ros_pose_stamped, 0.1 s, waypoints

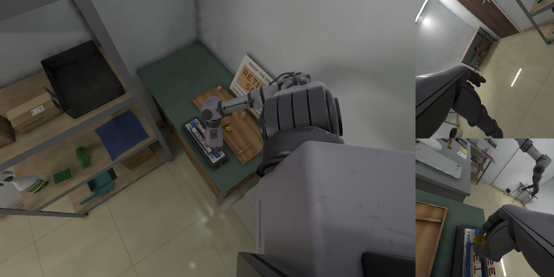R 164 -406 887, 0 0 -100, -23 97 0, 20, tips 18 24 125, 22 62 125, 5 56 125, -12 43 55, -28 40 51. L 276 280 933, -1 34 -94, -92 -37 -12, 96, tips 15 12 123, 26 -105 124, 5 -106 125, -16 -106 122, -40 -102 103. Base. Head -83 66. Camera 167 -59 1751, 5 -40 -91, -99 -12 0
right_pose: {position: {x: 0.1642, y: -0.4061, z: 0.8870}, orientation: {x: -0.115, y: 0.993, z: 0.002, w: 0.002}}
right_gripper: {position: 0.0198}
right_thumb: {thumb_x: 0.0185, thumb_y: 0.0239, thumb_z: 0.1250}
right_index: {index_x: 0.0218, index_y: 0.0617, index_z: 0.1252}
right_middle: {middle_x: 0.0050, middle_y: 0.0557, middle_z: 0.1250}
right_ring: {ring_x: -0.0118, ring_y: 0.0427, ring_z: 0.0555}
right_little: {little_x: -0.0277, little_y: 0.0400, little_z: 0.0509}
left_pose: {position: {x: 0.2762, y: 0.2804, z: 0.9325}, orientation: {x: -0.821, y: 0.544, z: 0.098, w: 0.141}}
left_gripper: {position: 0.0960}
left_thumb: {thumb_x: 0.0151, thumb_y: 0.0120, thumb_z: 0.1231}
left_index: {index_x: 0.0259, index_y: -0.1054, index_z: 0.1244}
left_middle: {middle_x: 0.0050, middle_y: -0.1062, middle_z: 0.1253}
left_ring: {ring_x: -0.0161, ring_y: -0.1062, ring_z: 0.1217}
left_little: {little_x: -0.0397, little_y: -0.1020, little_z: 0.1032}
base: {forward: 0.0000, left: 0.0000, turn_left: 0.000}
head: {pan: -1.449, tilt: 1.151}

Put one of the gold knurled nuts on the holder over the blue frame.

right_pose: {position: {x: 0.1609, y: -0.3949, z: 0.8870}, orientation: {x: -0.173, y: 0.985, z: 0.001, w: -0.002}}
right_gripper: {position: 0.0048}
right_thumb: {thumb_x: 0.0185, thumb_y: 0.0358, thumb_z: 0.1220}
right_index: {index_x: 0.0207, index_y: 0.0555, index_z: 0.1232}
right_middle: {middle_x: 0.0050, middle_y: 0.0506, middle_z: 0.1231}
right_ring: {ring_x: -0.0116, ring_y: 0.0423, ring_z: 0.0558}
right_little: {little_x: -0.0273, little_y: 0.0393, little_z: 0.0516}
left_pose: {position: {x: 0.2762, y: 0.2806, z: 0.9318}, orientation: {x: -0.821, y: 0.544, z: 0.098, w: 0.141}}
left_thumb: {thumb_x: 0.0150, thumb_y: 0.0120, thumb_z: 0.1231}
left_ring: {ring_x: -0.0161, ring_y: -0.1064, ring_z: 0.1217}
base: {forward: 0.0001, left: 0.0001, turn_left: 0.000}
head: {pan: -1.442, tilt: 1.150}
